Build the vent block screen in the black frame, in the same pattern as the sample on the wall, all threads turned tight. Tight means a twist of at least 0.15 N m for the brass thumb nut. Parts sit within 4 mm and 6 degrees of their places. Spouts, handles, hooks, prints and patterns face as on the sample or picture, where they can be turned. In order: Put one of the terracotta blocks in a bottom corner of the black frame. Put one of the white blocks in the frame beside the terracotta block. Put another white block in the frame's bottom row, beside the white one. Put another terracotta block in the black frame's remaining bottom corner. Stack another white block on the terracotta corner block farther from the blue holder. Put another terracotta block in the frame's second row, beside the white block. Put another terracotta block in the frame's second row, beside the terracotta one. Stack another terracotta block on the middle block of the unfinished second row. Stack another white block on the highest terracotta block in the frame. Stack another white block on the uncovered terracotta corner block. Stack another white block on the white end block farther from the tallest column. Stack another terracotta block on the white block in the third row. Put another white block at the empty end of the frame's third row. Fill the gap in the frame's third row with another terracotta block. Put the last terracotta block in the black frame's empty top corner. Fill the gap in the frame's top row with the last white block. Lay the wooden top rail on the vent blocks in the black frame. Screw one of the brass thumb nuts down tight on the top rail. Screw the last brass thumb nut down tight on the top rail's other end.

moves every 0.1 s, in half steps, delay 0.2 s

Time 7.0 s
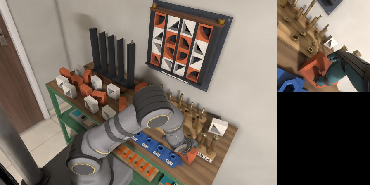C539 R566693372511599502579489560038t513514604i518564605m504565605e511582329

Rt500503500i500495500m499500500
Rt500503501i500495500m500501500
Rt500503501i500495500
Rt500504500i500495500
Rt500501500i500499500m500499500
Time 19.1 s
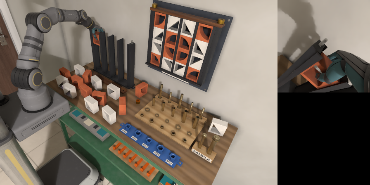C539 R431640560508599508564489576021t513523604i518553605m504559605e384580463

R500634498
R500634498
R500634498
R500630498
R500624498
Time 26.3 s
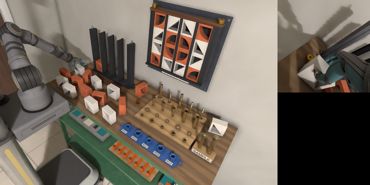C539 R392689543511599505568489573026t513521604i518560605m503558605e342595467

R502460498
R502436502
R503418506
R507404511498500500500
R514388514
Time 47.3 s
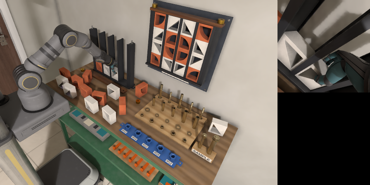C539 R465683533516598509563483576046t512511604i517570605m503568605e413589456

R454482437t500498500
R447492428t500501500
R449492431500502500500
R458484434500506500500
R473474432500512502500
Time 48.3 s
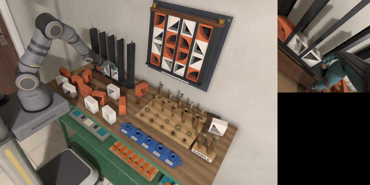C539 R454673507516598507572484568064t512501604i518577606m503577605e403572437

R557494376497550504500
R560502379497550504500
R562506379497550504500
R567510376497550504500
R569514376499548504500
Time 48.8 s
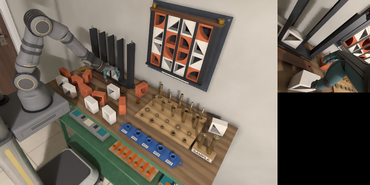C539 R464671482515599501590486540064t512501604i518577606m503577605e399568432

R566520378499544504500
R563524387499538504500
R551524404498528502500
R538520426498520502500
R524512455
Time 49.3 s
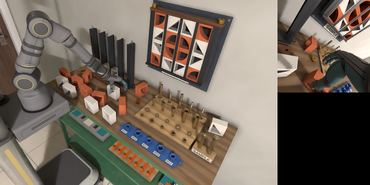C539 R477674458511599497599489511064t512501604i518577606m503577605e404570429

hold
R505502493500502500500
hold
hold
hold
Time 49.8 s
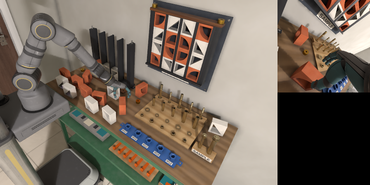C539 R481676450510599495599490505064t512501604i518577606m503577605e406571428

R502522500500498500500t500507500i500496500m500495500
R504544501
R504568503t500506500i500496500m500495500e556536489
R502578502t500506500i500496500m500495500
R500574502t500505500i500496500m500495500
R500562502t500505500i500496500m500495500
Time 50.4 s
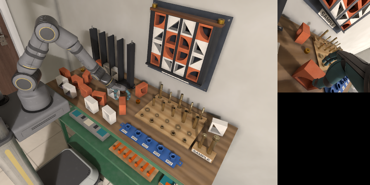C539 R481683450510599495599490506052t512507604i517573606m503572605e413576427

R500540502t500504500i500496500m500495500
Rt500504500i500496500m500495500
Rt500504500i500495500m500495500
Rt500504500i500495500m500495500
Rt500503500i500494500m500495500
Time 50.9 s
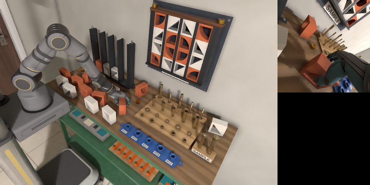C539 R481693451510599495599490506039t513514604i517567606m503564605e419581426

Rt500503500i500494500m500495500
Rt500503500i500494500m500495500
Rt500504500i500496500m500495500
R500500500t500504500i500499500m500495500
Rt500499500m500495500
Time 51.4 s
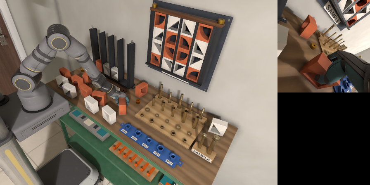C539 R481693451510599495599490506026t513519604i517559606m503556605e419581426

Rm500495500
Rm500495500
Rm500495500
hold
Rt501505500i500495499m500499499
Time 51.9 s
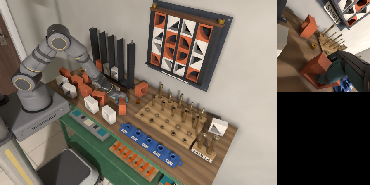C539 R481693451510599495599490506024t512518604i517559606m503549606e419581426

Rt501508499i500494499
Rt500506499i500496499
R502498502t500506499i500496499m500499499
R502498502t500506499i500495499m500498499
hold
Rt501507499
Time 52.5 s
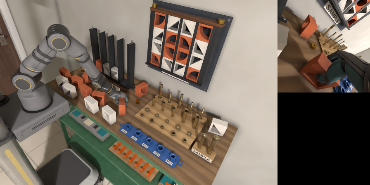C539 R481693451510599495599490506020t512520604i518557605m503548605e419581426

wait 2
Ri500494499e496498512
Rt500508499e490494533
Rt500508498e481494552
Ri500494498e476496563
Re473498567
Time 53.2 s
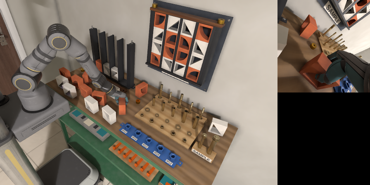C539 R481693451510599495599490505019t513521604i518557606m503547605e418580430

Re473500565
Re474504563
Rt501508499e474506561
Re474510559
Ri499494499e475510555
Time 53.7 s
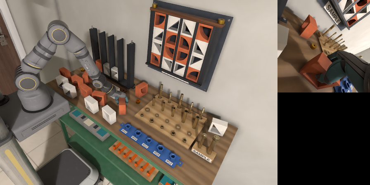C539 R481693451510599496599490506018t512521604i518556605m503547605e413581443

R500480500m501498499
R500456500
R497434496t501508498i500493498
R493420493
R485414488500496500500
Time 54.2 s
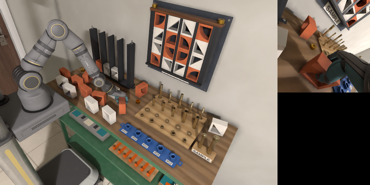C539 R481690451510599495599490506018t513521604i517556605m504547604e407579448

R478410485500492500500
R468402486500484500500
R461392491500472500500
R458386500500462500500
R456386510500456500500
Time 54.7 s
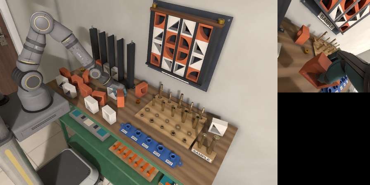C539 R478672449511599496599489511017t513522604i518556605m504547604e394568438

R459388521500452500500
R460392527500450500500
R463392536500450500500
R466394544500450500500
R469394554500450500500
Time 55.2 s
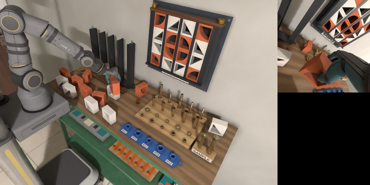C539 R469651452512599500591489540017t513522604i518555605m504547604e379563416

R471392565500450500500
R475396571500454502500
R480402578500460502500t501508498m500499500
R487410581500472500500
R493418586500482500500
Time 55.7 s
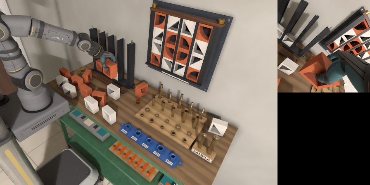C539 R463630463511599503573489568017t513522604i518555605m504547604e375564406

R500420595
R508422608
R518428621
R530436629
R541450632
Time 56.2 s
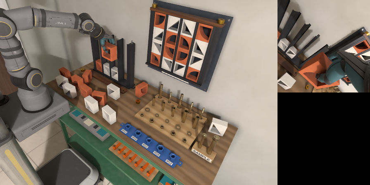C539 R463614481511599504565490575017t513522603i518555605m504548605e379563416

R553462634
R562474631
R568486626
R565496605
R556502582
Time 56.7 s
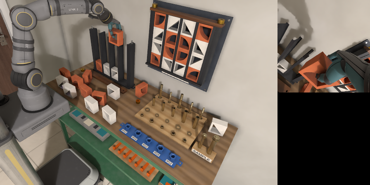C539 R472605507510599504566490575017t513522603i518555605m504548605e389568443

R538504551
R521502527
hold
hold
hold
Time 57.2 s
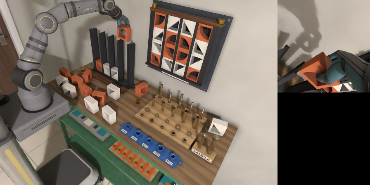C539 R480606521511599504565490575017t513522603i518555605m504548605e397577453

hold
hold
hold
R500496498
R503496496
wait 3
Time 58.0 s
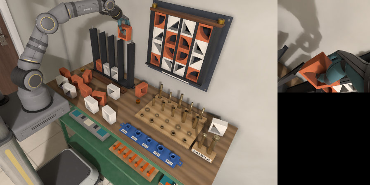C539 R480605521511599504565490575017t513522603i518555605m504548605e397577453

R500500498
R503502496500498500500
R504512497
R504524497
R502534498
R500534498
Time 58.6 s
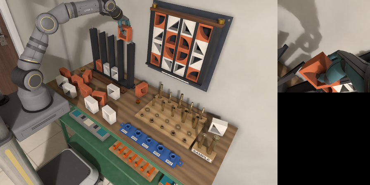C539 R481607521511599505565490575017t513522603i518555605m504548605e398576453

R500524498
R500514498
hold
hold
hold
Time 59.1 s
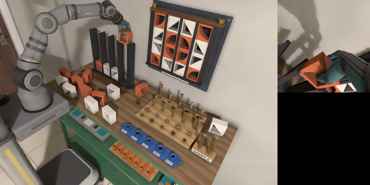C539 R481612520511599504565490575017t513522603i518555605m504548605e397576453

hold
R500524500498500498500
R500554500499500496500
R500590500
R500612500498500498500
R498626500e500512514
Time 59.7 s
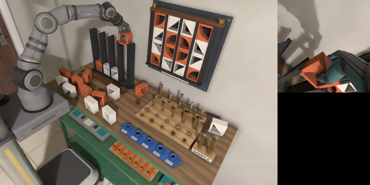C539 R481617521512599504565489576017t513522603i518555605m504548605e396576453

R498632498e508516517
R498634498e516520518
R500634498
R500636498
R500636498
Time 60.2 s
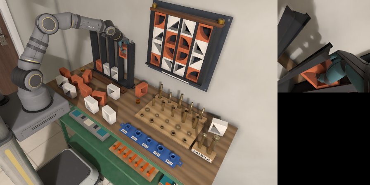C539 R481643521513599503564489576017t513523603i518555605m504548605e398579456

R500636498
R500634498
R500630498
R498622498
R498602498
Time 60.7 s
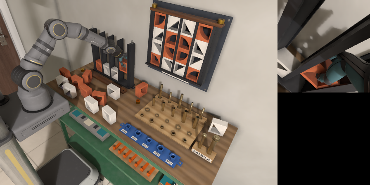C539 R481670521513599503564490576016t513523603i518555605m504548605e408587458

R500580500
R500556500
R500538500
R500520500
hold
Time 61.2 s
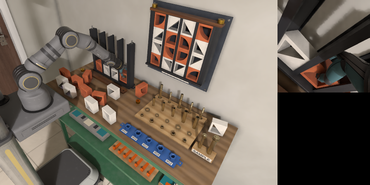C539 R481689521513599503565490576016t513523603i518555605m504548605e418595456

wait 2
Rt500505499i500496499
Rt500502500i500499500m500499500
R500498500t500499500i500501500m500501500
Rt500499500i500501500m500502500
Rt500498500i500501500m500502500
R500492500t500498500i500502500m500503500
R500474500t500494500i500506500m500507500
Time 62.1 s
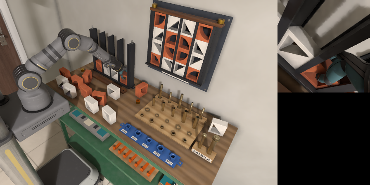C539 R481691521513599503565489576020t512521603i518557605m504549605e418595456

R500452498t501486501i500513500m500518500
R495436493t501478500i500517500m500518501
R488434482t501476499i500514500m500515501
R473450462t500490500i500507500m500513500
R457468440t500501500m500508499
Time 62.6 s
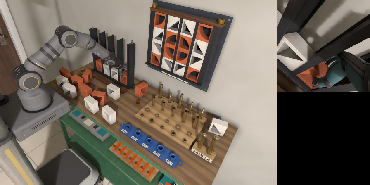C539 R480682520513599503564489576060t513499604i518575605m504569606e414590456

R444484422t500507501
R437492409500500500500
R445492394500502500500
R459490380
R477488366500506502500
